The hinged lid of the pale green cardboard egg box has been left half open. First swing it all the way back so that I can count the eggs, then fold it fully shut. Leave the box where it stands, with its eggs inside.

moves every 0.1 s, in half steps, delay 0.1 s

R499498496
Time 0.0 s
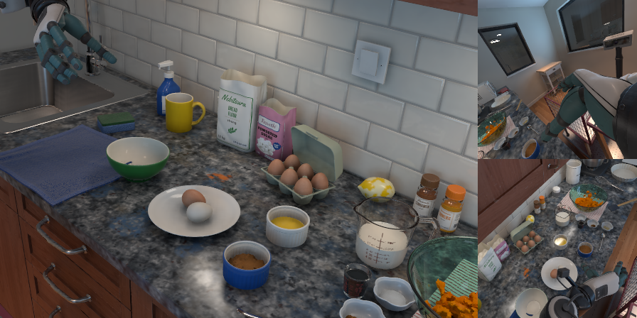C528 R443572466576556468472484405096t515488623i521606624m504606625r487607622e330566459

Rt507504501i500503499m500501500
Rt537527501i501509496m500509499r500504499
R501496496t558557487i503525486m500522495r499513495
Rt551582467i505531479m500539482r497528485
Rt512589453i505530475m500536479r495531480
Rt487563463i503515485
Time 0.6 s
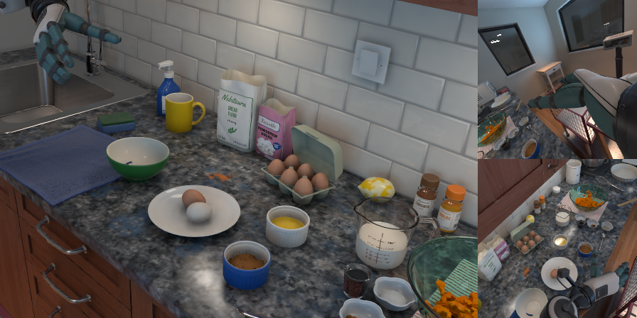C528 R443572466576556468472484405075t573538613i524627613m504629620r486620616e330566459

Rt479533481i501504496m501508493r498509492
Rt486510496i499499502m501499501
Rt494495505i493476518m500478514r501488509
Rt492479512i490442527m499425517r502448520
Rt484465511i492420521m501400482r506409497
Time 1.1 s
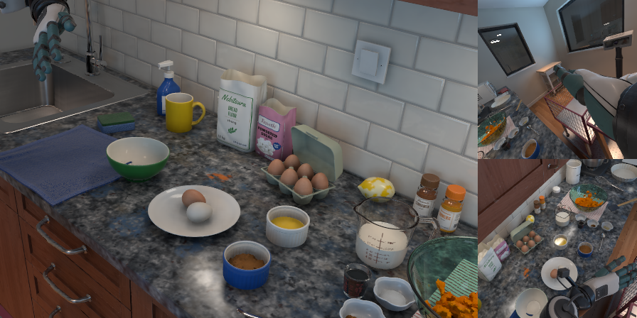C528 R443572466576556468472484405025t558600578i524635606m505646609r483640603e330566459

Rt472456501i498434507m502420456r507414459
Rt473463494i500464498m503464455r504451450
Rt479475494r502487467
Rt490489496m500499494
Ri501497499m500500498r500500495
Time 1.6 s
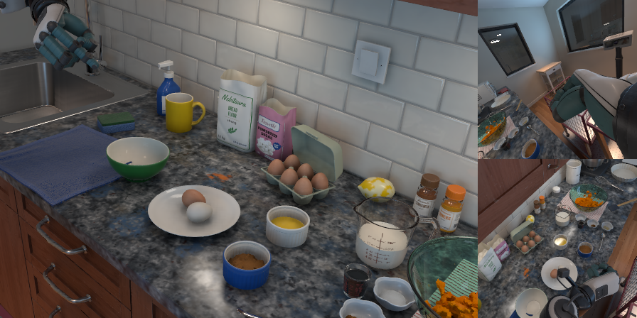C528 R443572466576556468472484405000t530552584i517554626m506544578r490540574e330566459

R513504503496492501500t498498498i501495499
R532514514489478505500m500500499
R545520519485470505500r500500499
R547522520483468506500
R547522520483468506500
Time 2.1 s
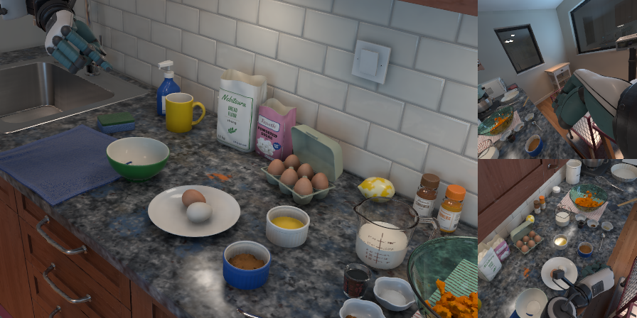C528 R449575469579556474484477404000t521544580i518547624m506544574r490540567e331565459

R547522520483466506500
R547522520483466506500
R549522520483466506500e508484490
R549520520483466506500e512484491
R547520518483466506500e511486495
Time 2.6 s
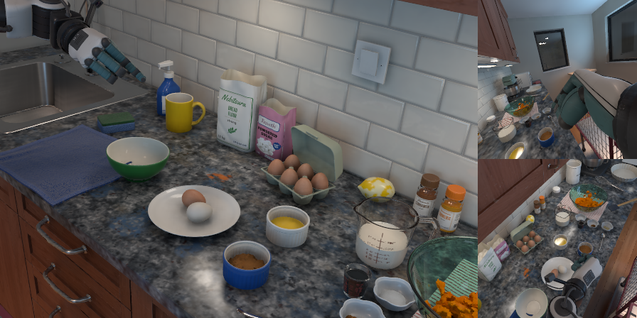C528 R462582476581557488514462409000t521544580i518547624m506544574r490540566e332562458

R549522520483466506500e514490499
R549520520483466506500e516490501
R549520520483466506500e519490502
R548520522483466506500e522492506
R549520520483468506500e523494509
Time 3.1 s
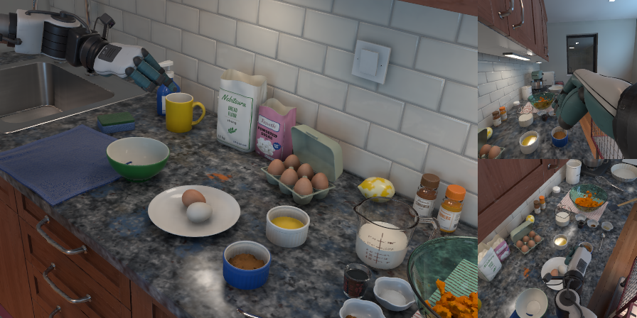C528 R473587482579561501539450423000t521544580i518547624m506544574r490540566e337559457

R551520520483466506500e525496513
R551520520483466506500e528498516
R550520522482466504500e529502522
R552520522483466506500e531510530
R552520522483466506500e533518538
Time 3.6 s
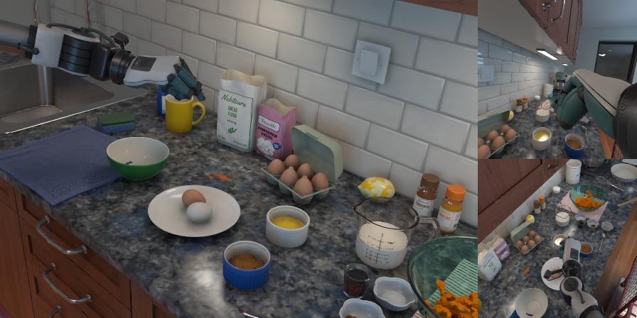C528 R486594489573567514562443447000t521544580i518547624m506544574r490540566e344558461

R552518522485468505500
R554518521483466506500
R552518522483466506500
R552520522483466506500
R552518522483468506500
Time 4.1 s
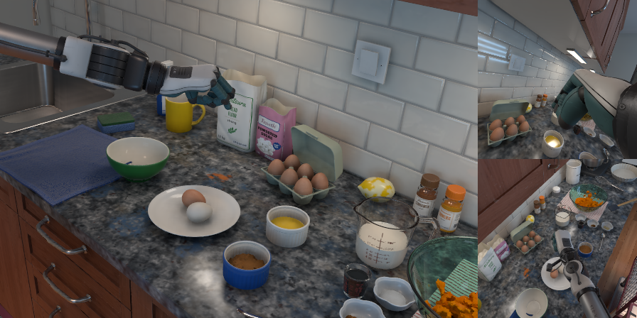C528 R500600496564574523577440478000t521544580i518547624m506544574r490540566e354565473

R552516522482468504500e565550555
R552518522484468503500e571542546
R553520525483466506500e579526532
R554520523483466506500e585510516
R552518523483466506500e586504510
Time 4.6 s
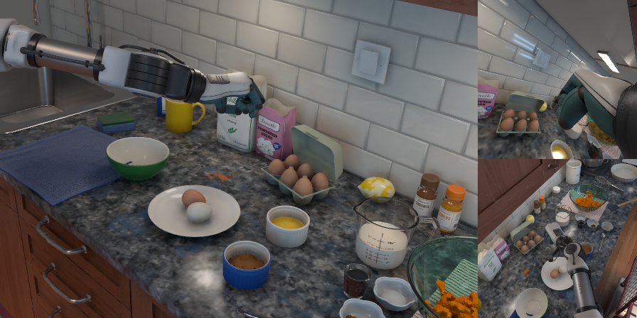C528 R514607503551582528582444514000t521544580i518547624m506544574r490540566e371575484

R552520523483468506500e589502503
R552518523483468506500e588502499
R552518523485468505500e589504497
R550518524485468505500e589508493
R534512515489478505500e564508494
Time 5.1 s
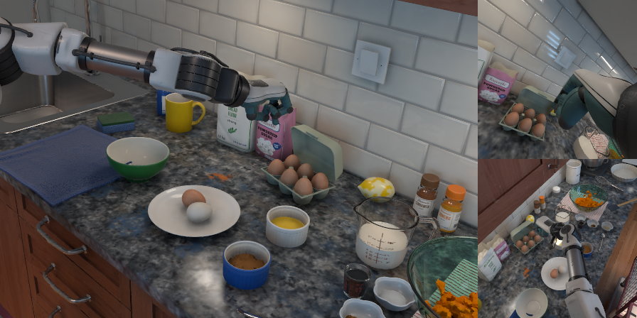C528 R526613510539588527577453544000t521544580i518547624m506544574r490540566e394576485

R515502505497490503500
hold
R499496496
hold
R507508503
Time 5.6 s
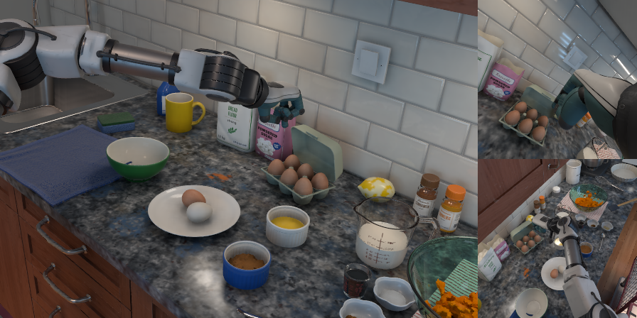C528 R532616513533591526571458556000t521544580i518547624m506544574r490540566e402577484

R519526514
R529544522
R532554526e533548519
R535550527
R540544532
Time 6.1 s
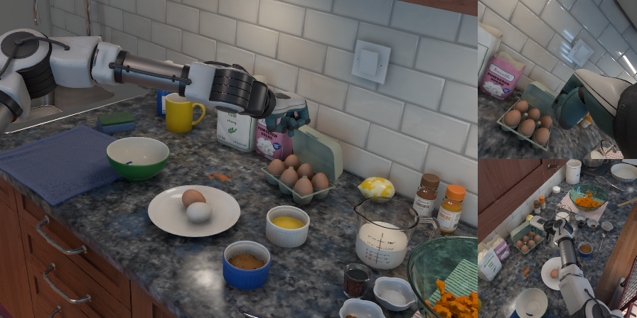C528 R536623516533591526571458556000t521544580i518547624m506544574r490540566e408583486

R543526529
R541508530e543530501
R538494526502500498500e538526498
R535490521503502497500e534520497
R533488521505504497500e528518498
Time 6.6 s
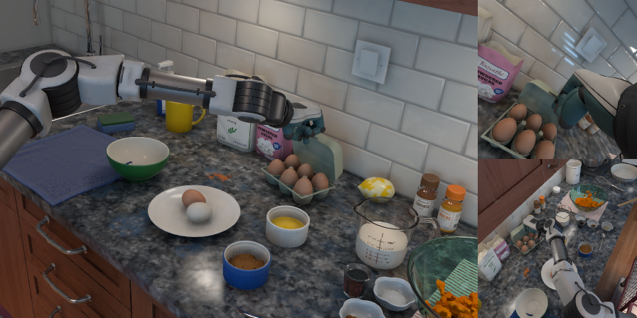C528 R548631526533591526571458556000t521544580i518547624m506544574r490540566e418591487

R529488522507506492500
R534492523506510490500
R537498527508512488500
R544504531509514486500
R546512533511514485500e528554506
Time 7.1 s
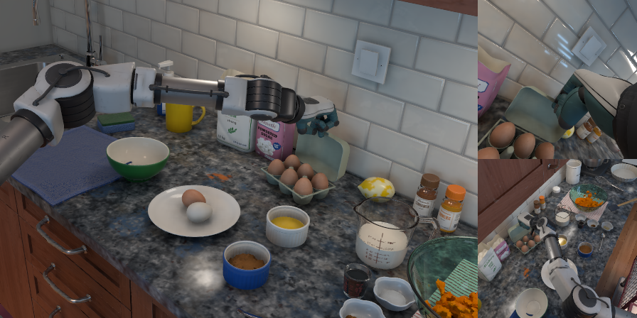C528 R557629533541587528572451549000t521544580i518547624m506544574r490540566e424596487

R544520531509514486500e528558506
R540528532509514486500e528560504
R534530525509514486500e525558503
R527530521507512486500e519554504
R522528516506510489500e517550502
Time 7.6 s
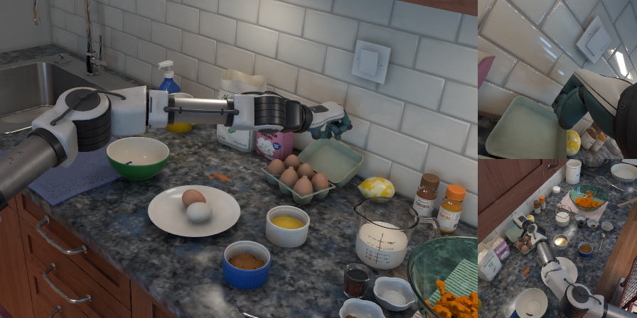C528 R569636541555579528570439536000t521544580i518547624m506544574r490540566e431610488

R517524511504508491500
R511510506503506493500
R509492504
R509484504
R511486506
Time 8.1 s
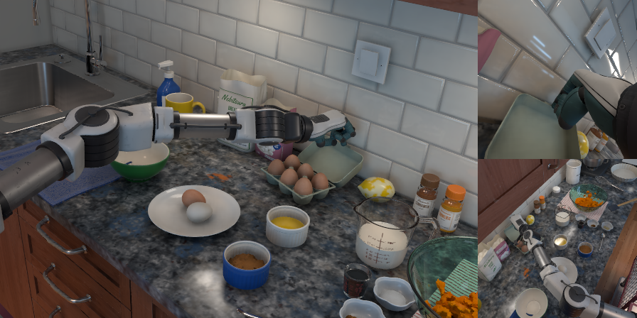C528 R574640545562574526568433529000t521544580i518546624m506544574r490540566e434617487

R511490504
R506490501
hold
R497496497
hold
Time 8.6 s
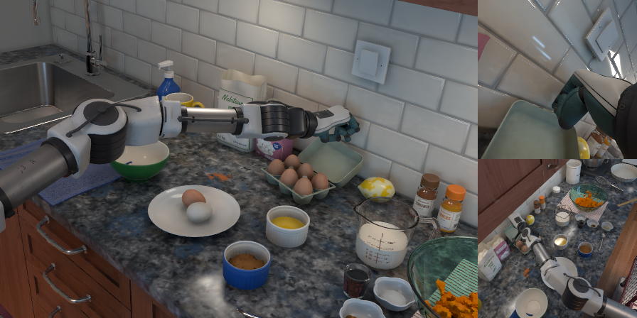C528 R576638546562574526568433529000t521544580i518546624m506544574r490540566e438613484

hold
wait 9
R501498496
R509506496500500502500
R518514496
R515518495
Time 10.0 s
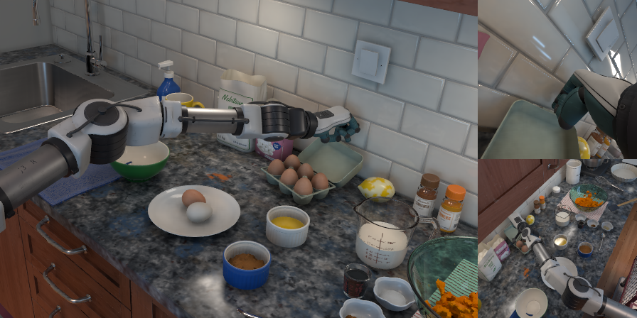C528 R576639547561574526568433530000t521544580i518546624m506544574r490540566e440612483

R505524497
R497520495
R494510491
R490498490
R489490488
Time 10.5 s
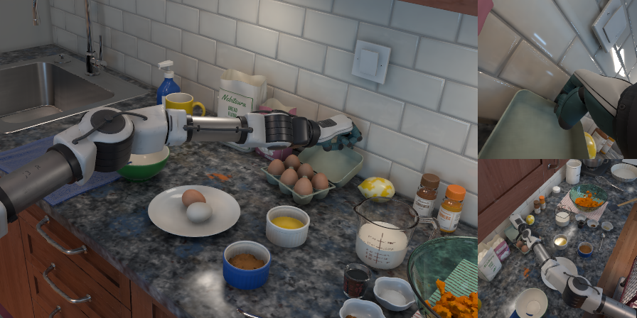C528 R578644546561575527568433529000t521544580i517548625m506544574r490540566e441617483

R489482488
R487474488
R482468485
R480462482e472492514
R475460479e465492518
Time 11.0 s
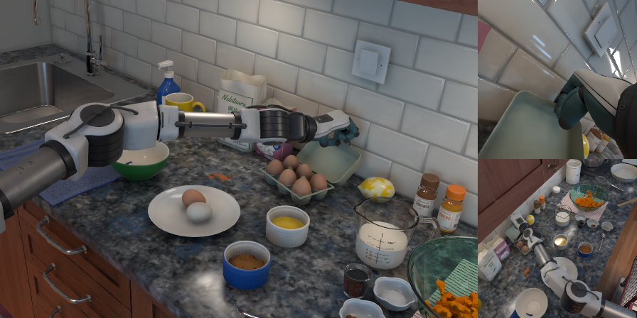C528 R575640544561575527568433529000t521544580i517548625m506544574r490540566e436615486

R468460474e459486519
R458458468
R453460463
R450470460
R448480458e441498521
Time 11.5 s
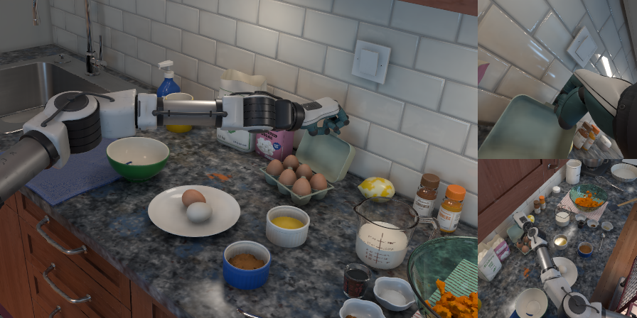C528 R565630538561574527568433529000t521544580i518547624m506544574r490540566e423611492

R446488459500500502500e441504519
R444496457498498502500e444504516
R446504457497496505500e450498513
R446512459497496507500e453494510
R453518461496496509500e462492506
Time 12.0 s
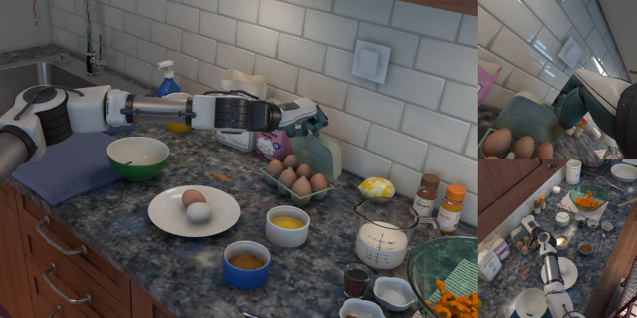C528 R552628528560575527569434531000t521544580i518547624m506544574r490540566e407611497

R453528463494494511500e468492505
R457536464494492511500e476496503
R463542469494492511500e482500504
R469548472494494511500e488506503
R475550479494494511500e495510503
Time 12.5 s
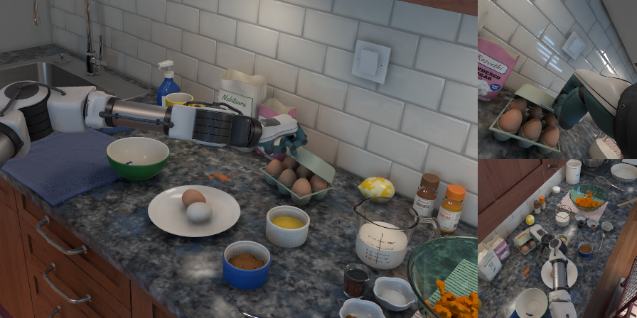C528 R538637519551582527572442538000t521544580i518546624m506544574r490540566e399611498

R482550483494494511500e500512502
R489544488494494510500i499503501e506512501
R494534491495496507500e508512500
R496526493497498505500
R499514494i499503501
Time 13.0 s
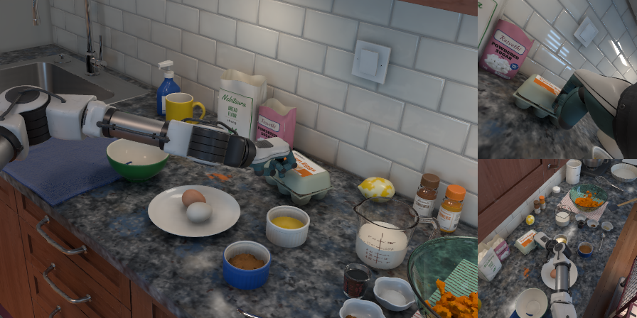C528 R533650515543587525575450544000t521544580i517547624m506544574r490540566e398614499

R499504496500498502500
hold
Ri499503501
hold
hold
R495476495
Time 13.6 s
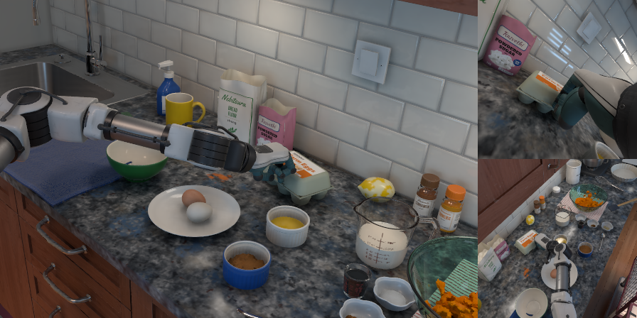C528 R533652515541588525575452545000t521544580i517548625m506544574r490540566e399614499

R490454492e489472496
R482432485i499500500e484456493
R479422478498496500500i500498499e485444489
R474414473497492503500e486434483
R470412474497490505500e488430480
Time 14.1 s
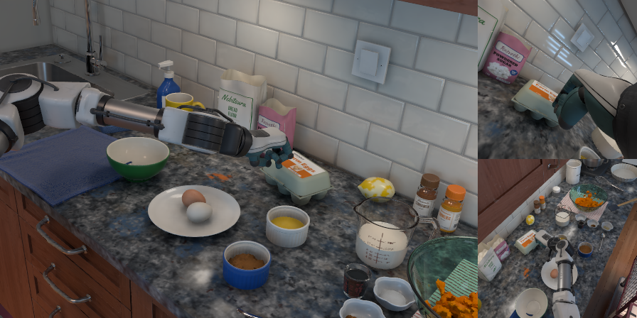C528 R530640512541588525575452546000t521544580i517549625m506544574r490540566e396605497

R467412470497490507500i500499500e487430476
R468412468497490505500i500500501e488430474
R473426471497490505500e491442475
R477440478497492505500e493456479
R487464486
